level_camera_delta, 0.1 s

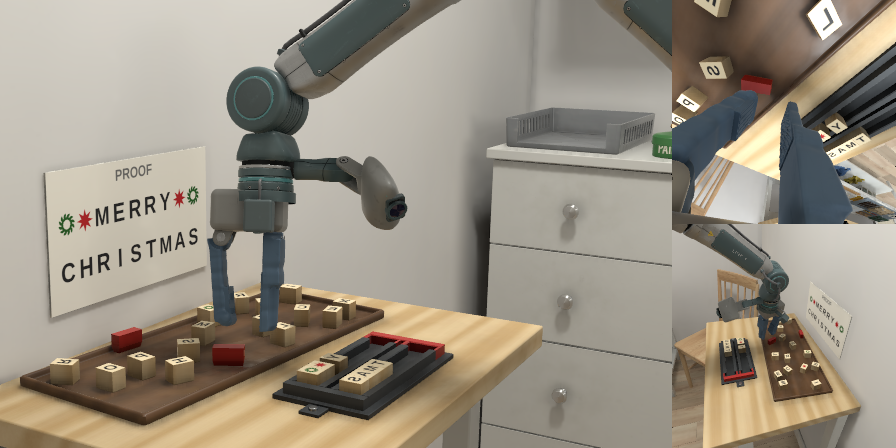R -80 332 1082, -1 97 -23, 99 -1 -12, 31. Camera 394, 0 20 98, 100 -1 0

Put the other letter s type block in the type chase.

R454504522518476496500
